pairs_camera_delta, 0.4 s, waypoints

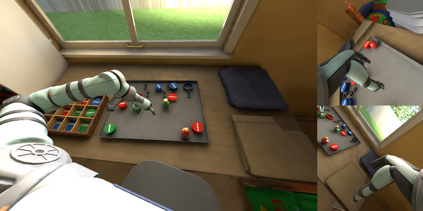R 425 93 158, 6 56 83, -7 -83 56, 81, tips 13 -10 103, 18 89 104, 3 90 105. L -60 35 506, 5 55 83, -99 -8 11, 44, tips 13 0 105, 13 -78 105, 5 -36 62. Camera 549, -6 -55 -83

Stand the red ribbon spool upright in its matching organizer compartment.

R: position x=+1 y=+0 z=+0 rotation rx=+0.0 ry=-0.2 rz=+0.0 | L: position x=+152 y=+17 z=-21 rotation rx=+1.3 ry=+12.6 rz=+17.9 grip=+1 index index_x=+0 index_y=+0 index_z=+0 middle middle_x=+0 middle_y=+0 middle_z=-1
